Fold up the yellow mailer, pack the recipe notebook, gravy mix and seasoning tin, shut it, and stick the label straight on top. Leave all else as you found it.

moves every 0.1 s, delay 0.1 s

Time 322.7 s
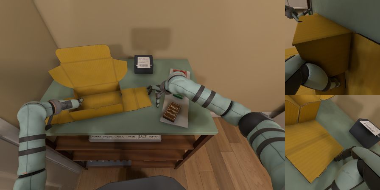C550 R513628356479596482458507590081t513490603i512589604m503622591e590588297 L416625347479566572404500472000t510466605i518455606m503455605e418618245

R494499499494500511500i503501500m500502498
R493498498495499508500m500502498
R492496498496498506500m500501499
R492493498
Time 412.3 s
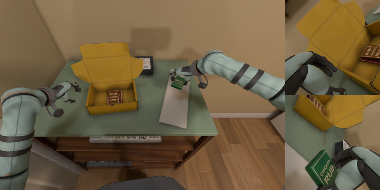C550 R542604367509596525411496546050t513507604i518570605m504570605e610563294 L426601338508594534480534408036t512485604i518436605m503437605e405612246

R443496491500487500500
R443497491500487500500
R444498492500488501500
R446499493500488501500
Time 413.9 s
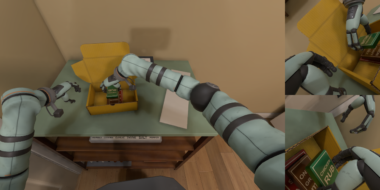C550 R461614357493596526401497485050t513507604i518570605m504570605e549572313 L426602338508594534480534408036t512485604i518436605m503437605e406612245

R502515499
R501509499t499512499
R501504499
R501501499
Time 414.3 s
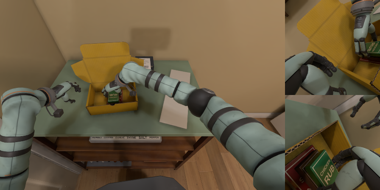C550 R461622357493596525401497485050t513507604i518570605m504570605e547576311 L426602338508594534480535408036t512485604i518436605m503437605e406612245

R501500499
hold
hold
Rt501506500i500497500m500497500 Lt501506500i500495500m500494500
Rt501500500i500499500m500499500 Lt501511500i500489500m500488500
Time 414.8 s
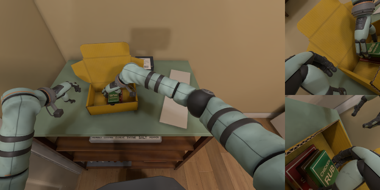C550 R461622357493596525401497485050t511507604i518570605m504570605e547577311 L426602338508594534480535408036t512485604i518436605m503437605e406612245

Rt500499500i500501500m500501500 Lt500516500i500484500m500484500
Rt500499500i500502500m500502500 Lt500518500i500483500m500483500
Rt500498500i500503500m500503500 Lt500516499i500486499m500485500
Rt500497500i500503500m500503500 Li500491499
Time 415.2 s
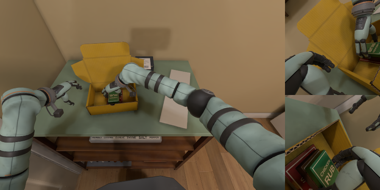C550 R461622357493596525401497485054t512505604i518571605m504572605e547577311 L426602338508594534480535408069t513501605i518419606m503420606e406612245

Rt500494500i500507500m500507500
Rt501495500
hold
Rt501499500
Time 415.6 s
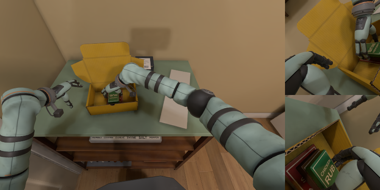C550 R461622357493596525401497485066t512500604i518578605m504578606e547577311 L426602338508594534480535408080t513510603i518412605m503411606e406612245

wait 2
R501497499 L499498500501500500500
R501494499 L494497502502500500500
R501488499 L486497505505499499500
R501480498 L477497509509499498500
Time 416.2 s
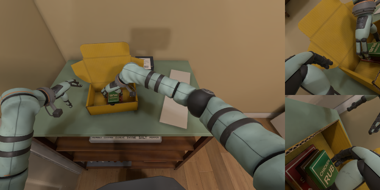C550 R461622357493596525401497485067t513499604i518579605m504579606e547576311 L425601339508593535480536409080t513511603i518412605m503411606e405612245

R501473498 L470496514512499498500
R501468499 L467495518513498498500
R501470499 L472496521511498498500e501499506
R501476499 L481497526508499499500e503497515
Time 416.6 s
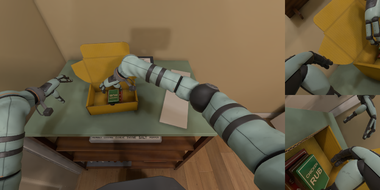C550 R461611357493596526401497485067t513499604i518579605m504579606e549571313 L412600345510586549483550415080t513511603i518412605m503411605e404612243

R504484499500501501500 L491497528505499499500e503495521
R509492499499503502500 L498498528e504493524
R519496498498508504500 L502498523e505493521
R531496497496514507500 L503497514
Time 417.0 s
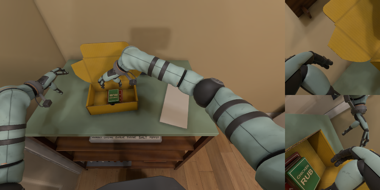C550 R463604356492597525401495489067t513499604i518579605m504579606e555569314 L406600359511582556485557419080t513511603i518412605m503411605e405609252

R540495496495518509500 L503497506
R547495495494522510500 L503497501
R550495495494523511500
R551495496494524511500
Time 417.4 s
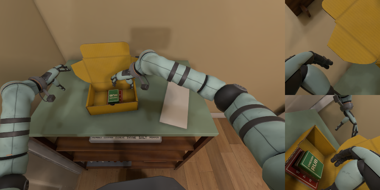C550 R478603355486597521403483515067t513499604i518579605m504579606e572573312 L407599362511582556485557419080t513511603i518412605m503411605e405608254

R549495497494524511500
R545495499496523512500
R540496504500523512500
R534498508504523511500
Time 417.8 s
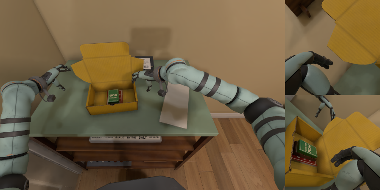C550 R501601355475594522422467553067t513499604i518579605m504579606e596579299 L407599362511582556485557419080t513511603i518412605m503411605e405608254

R528498512508522510500
R523498516510521510500
R516499521510519508500
R509500526508515506500
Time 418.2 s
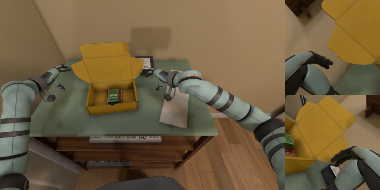C550 R512600361471588538445452568067t513499604i518579605m504579606e599588290 L406599362511582556485557419080t513511603i518412605m503411605e405608254

R501499529505510504500
R494499529503505502500
R492499524
R493499516
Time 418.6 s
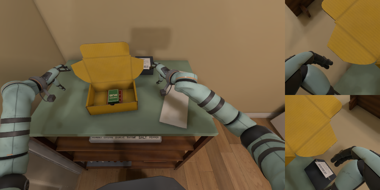C550 R513600374472582550460443572067t513499604i518579605m504579606e591595290 L407599362511582556485557419080t513511603i518412605m503411605e405608254

R496498508
R499498502
hold
hold
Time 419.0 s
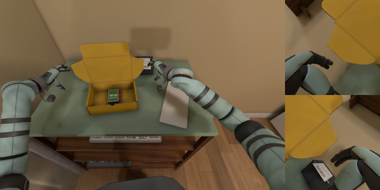C550 R512600379472582550460443572067t513499604i518579605m504579606e588594293 L407599362511582556485557419080t513511603i518412605m503411605e405609254

hold
R495499499t500496500i500505500m500505499 L504499500
R490499498t500490499i500509500m500510500 L509499501
R488498496i500509499m500510500 L513499500
R488498493 L514499497
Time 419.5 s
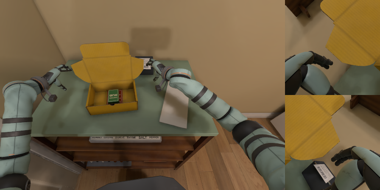C550 R509600378472582550460443572077t513495604i518584605m504584605e586594294 L408600362511582556485557419080t513511603i518412605m503411605e406609254

R490498489 L512499492
R494499485 L510498487
R495498481 L511498484
R493498479500500500500 L513499482
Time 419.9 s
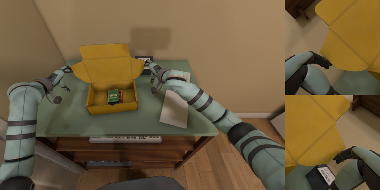C550 R505600374472582550460443572081t513489603i516589604m503590605e584597292 L413600360510582556485557419080t513511603i516413605m503411605e409611252

R489498477i503502500e496508495 L518498482i503496499
R484499477i505503500e493508496 L522498483500502501500i505495499
R480500479 L524499486
R478500483i504501500 L526500490i504497499e518508496
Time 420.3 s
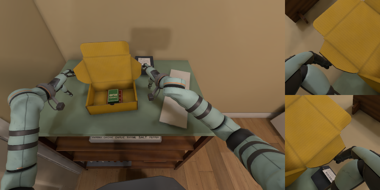C550 R500599365472582551461442572081t513489603i516589604m503590605e581602289 L421599352511582557485558420080t513511603i516411604m503411605e413616247

R477500487i504501500 L526500494i504497499
R479499489i503501500 L523499497
R492498493 L510498496
R509497496 L493497493
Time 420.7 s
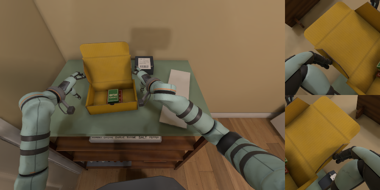C550 R492600360472582550461443572081t513489603i518590604m503590605e575605288 L430600350511582556485557420080t513511603i518410604m503411605e419618246

R525493497 L477492491
R533488499 L469487490i501499500
R530487500 L472487491
R522489500i499500500 L479489494i498501500
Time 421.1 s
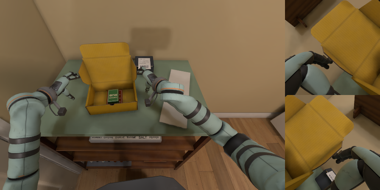C550 R501597359472582550461442572081t513489603i520590604m503590605e582603287 L422597346511582556484557420080t513511603i520409604m503411605e412616244

R511493500i498499500 L489493497i498502501
L497497499
R501499500
hold
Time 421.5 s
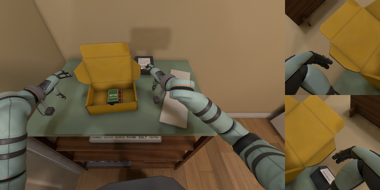C550 R507595359472582550460443572081t513489603i518589604m503590605e588601286 L416595345511582556484557420080t513511603i518411604m503411605e407614243

R500497499501501500500 Lt500492502i499503501m500502500
R497491497502503500500e493502502 L498498499t500487502i499508501m500508500
R493485495504506501500e484506502 L495499500t500486501i500512501m500511500
R487477494507510502500e471511502 L491499501i500512500m500511500
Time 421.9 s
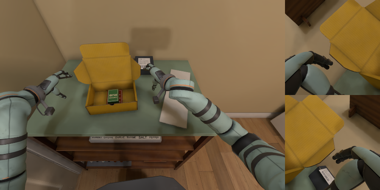C550 R506593359473581552462442572081t513489603i518589604m503590605e586602287 L416595345511582556484557420078t513505605i518415605m503414605e407614243

R483470493508514503500e460513503 L487498501t500498500i500503500m500504500e496498502
R480467493508514503500 L484498501t500498500i500503500m500505500
R477467495508512503500 L484499502t500496500m500501500
R472467501505507502500 L487499502500501499500t500486499i500508500m500504499
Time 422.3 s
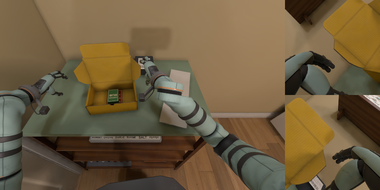C550 R500582357480574564477433571081t513489603i518589604m503590605e570606288 L411594346511582556484557420060t513497605i518424606m503423606e405613243

R466468507502503501500e462480525 L491497503500502498500t500501500i500499500m500501500
R463470510e474467534 L496496505499504497500t500504500i500499500m500501500
R463474512e479463533 L500495506498505496500t500506500
R466483518e484463528 L503494506498506495500
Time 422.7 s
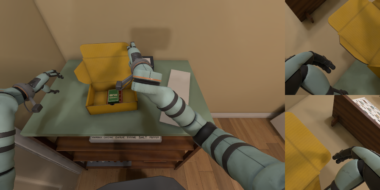C550 R485568360484571569484429569081t513489603i518589604m503590605e554599298 L407594348515582555483557420054t513493605i518427606m503426605e401610244

R470492523e487468521 L505494505498506494500
R478502522e491479512 L505494505497506494500
R486510515e497486508 L505495506497507494500
R495514504e505493505 L505495506498507494500
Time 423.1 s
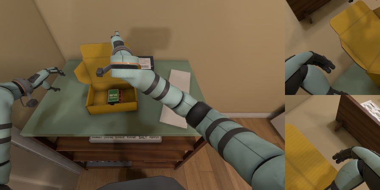C550 R471565369484571569484429569081t513489603i518589604m503590605e547586306 L408593350527582550480556419056t513495605i518426606m503426605e398606248

R502515492e508504499 L505494506498507494500
R504514482e507512493 L505494506498506494500
R505512478 L505494506498506494500
R505514476i499494503 L505495507497507494500
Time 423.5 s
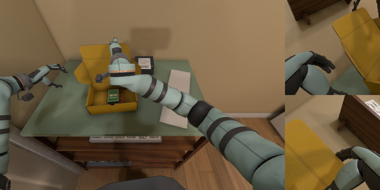C550 R470571366483570569484429568081t513489603i518595602m503590605e549587306 L410591353540581544477555420056t513495605i518426606m503426605e397603253

R505516476i499490504 L504496508497507494500
R504518478i499486506m500498500 L504496508498506494500
R504519480i499482508m500496501 L505496509498506494500
R504520481i499479508m500495501e504515489 L505496509497506494500
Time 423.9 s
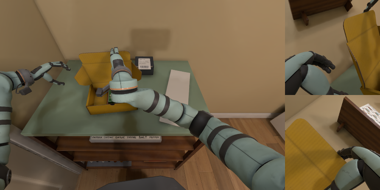C550 R472575356483569571484427567081t513489603i518602598m503594604e550594302 L412590357552578536474554420056t513495605i518426606m503426605e396599260

R504522482i499476509m500494501e504514489 L504496509497506494500
R504520484i499482505m500498500 L505496509498507494500
R503519484i500493502 L505494507498507494500
R503520489499500499500i500497501m500502500 L505494504498506494500
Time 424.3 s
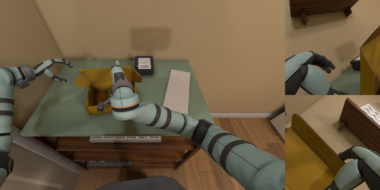C550 R473583346483570569484428568081t513489603i517581606m503588605e553601294 L414588360564573526471554421056t513495605i518426606m503426605e397593267

R502521495i501496501 L505494504498506495500
R501519503i501493502 L505495506497506495500
R500516508e505497503 L505496507497505495500
R500509505m500497501 L504497506498504496500
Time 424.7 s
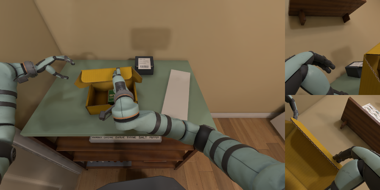C550 R473590345483569570484428567081t513489603i517589604m503592604e554603294 L416587363571568518468554422056t513495605i518426606m503426605e398590272

R501501499i500494502 L503498504499503497500
R502490490i500497501m500494502
R503481483i500499500m500495501
R504479483m500499500
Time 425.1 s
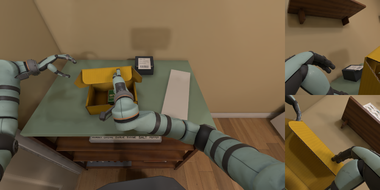C550 R474588343484570570483429568081t513489603i518584606m503589606e553604292 L417586364575565513467554422056t513495605i518426606m503426605e399587275

R503483487i500501499 L501497498
R502490493i500504499m500502500
Ri500506498
Ri500507498
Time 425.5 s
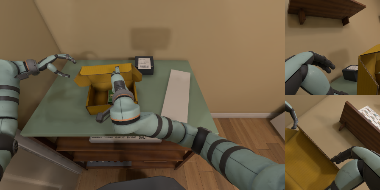C550 R474583339484571569483429568081t513489603i518582606m503589605e551604291 L417586364575565513467554422056t513495605i518426606m503426605e399587275

hold
R501498499
hold
R502498498 L502498498
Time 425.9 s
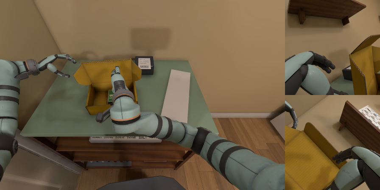C550 R474583339484571569483429569081t513489603i518589604m503590606e551604291 L417586364575565513467554422056t513495605i518426606m503426605e399587275

R503498498 L502498498
hold
hold
hold
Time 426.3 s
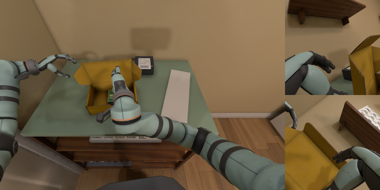C550 R475583339484571569483429569081t513489603i518589604m503590606e551604291 L417586364575565513467554422056t513495605i518426606m503426605e399587275

R508499500t500505502i500495501m500494500e508498503
R517499500t500511501i500489501m500488499e517499503
R530499502t500511501i500489501m500489500e529501500
R542499503t500511500i500491500m500489500e540501497
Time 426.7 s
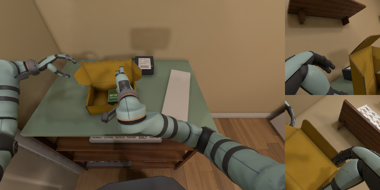C550 R480583339484571569483429569074t513495604i518581606m503582605e555604292 L417586364575565513467554422056t513495605i518426606m503426605e399587275

R548499504500499500500t500508499i500496500m500495500e548499495
R547500505499498501500t500499499i500500499m500499500e550495494
R537500509498496502500t500506501i500492500m500495500e547488496
R525500514496492503500t500501500i500498500m500498500
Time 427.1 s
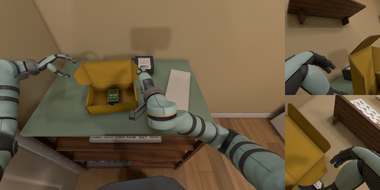C550 R499583342481571568482430569060t513503605i518575605m503576605e575603290 L417586364575565513467554422056t513495605i518426606m503426605e399587275

R514500518494488505500t500508500i500496501m500498500
R505500521493486507500t501516498i500492499m500496499
R501500522492485507500t500498500i500502500m500501500 L501498499
R501500522492484507500t500493500
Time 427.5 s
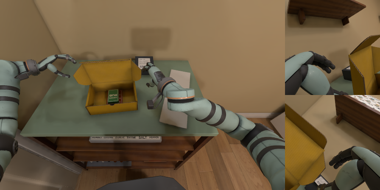C550 R503584352461575553473435571042t513515605i517567605m503571605e594591292 L417586364575565513467554422056t513495605i518426606m503426605e399587275

R501500522492483508500
R500500522491483508500
R500501522491484507500
R500501521492485507500
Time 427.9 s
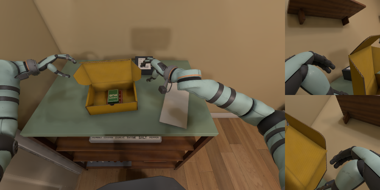C550 R502585360444576534463441572056t513505605i518573606m503574605e600581295 L417586364575565513467554422056t513495605i518426606m503426605e399587275

R500500518494488506500
R500499513496490504500
R497500509496491504500
R497500509496493504500 L500498498
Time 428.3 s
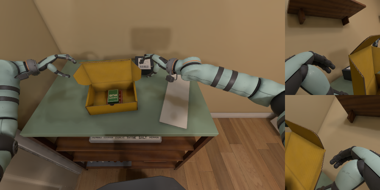C550 R501586367433572514454444569056t513505605i518573606m503574605e601558303 L417586364575565513467554422056t513495605i518426606m503426605e399587274

R501499513496493504500 L501498498
R504498516495491505500 L503498499
R502499516494489504500 L504499499
R495501513494489503500 L508499498
